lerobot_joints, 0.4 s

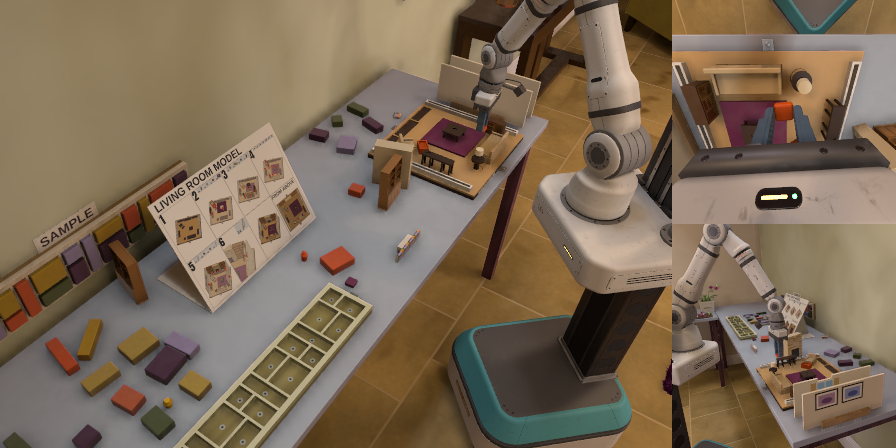R joints 72 29 121 1 30 -34, 195 -420 131, 1 1 -100, 63 77 1, 25. Torso joints 572. Base. Camera 887 983 1102, -13 -72 -68, -99 16 1
{"j1.pos": 72.4, "j2.pos": 28.8, "j3.pos": 121.2, "j4.pos": 1.0, "j5.pos": 30.5, "j6.pos": -34.0, "grip.pos": 23, "t1.pos": 571.9, "forward.pos": 0.0, "left.pos": 0.0, "turn_left.pos": 0.0}

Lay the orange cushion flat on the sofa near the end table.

{"j1.pos": 76.4, "j2.pos": 35.9, "j3.pos": 121.4, "j4.pos": -0.6, "j5.pos": 22.8, "j6.pos": -32.0, "grip.pos": 21, "t1.pos": 572.0, "forward.pos": 0.0, "left.pos": 0.0, "turn_left.pos": 0.0}
